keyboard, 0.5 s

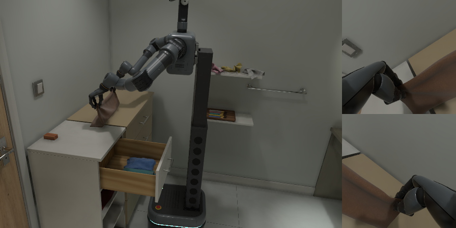R -419 645 1982, 0 100 0, -98 0 19, 1, tips 16 36 125, 24 53 125, 6 54 126, -13 48 121. L -456 644 1643, -1 100 0, 100 1 -3, 2, tips 17 -31 125, 24 -50 125, 6 -51 126, -13 -47 121. Base. Camera 1735, 2 38 92, 100 -5 0

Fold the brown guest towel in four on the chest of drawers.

R> d39 r62 s3 x1 L> d28 r64 e2 x2
